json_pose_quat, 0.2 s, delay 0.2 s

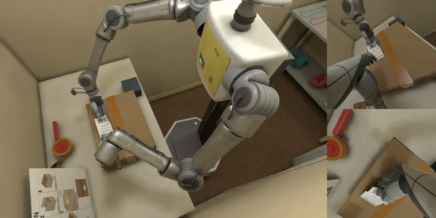R 658 -70 933, -15 90 -41, 6 -40 -91, 0, tips 18 45 133, 25 55 135, 7 56 135, -11 51 131. L 593 160 966, -7 20 -98, -33 92 21, 104, tips 6 39 115, 25 -142 112, 6 -143 112, -12 -143 108. Base. Camera 442 466 1886, -14 -47 -87, -97 23 2
{"right": {"position": [0.658, -0.070, 0.933], "rotation": [0.542, -0.837, -0.068, 0.046], "gripper": 0.000, "thumb": [0.018, 0.045, 0.133], "index": [0.025, 0.055, 0.135], "middle": [0.007, 0.056, 0.135], "ring": [-0.011, 0.051, 0.131]}, "left": {"position": [0.593, 0.160, 0.966], "rotation": [0.017, 0.169, -0.980, -0.103], "gripper": 0.104, "thumb": [0.006, 0.039, 0.115], "index": [0.025, -0.142, 0.112], "middle": [0.006, -0.143, 0.112], "ring": [-0.012, -0.143, 0.108]}, "base": [0.000, 0.000, 0.000]}

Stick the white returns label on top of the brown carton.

{"right": {"position": [0.657, -0.070, 0.934], "thumb": [0.019, 0.079, 0.115], "index": [0.019, 0.030, 0.121], "middle": [0.005, 0.041, 0.126]}, "left": {"position": [0.595, 0.145, 0.957], "rotation": [0.017, 0.169, -0.980, -0.104], "thumb": [0.006, 0.040, 0.115], "index": [0.025, -0.143, 0.112], "ring": [-0.012, -0.143, 0.109]}}
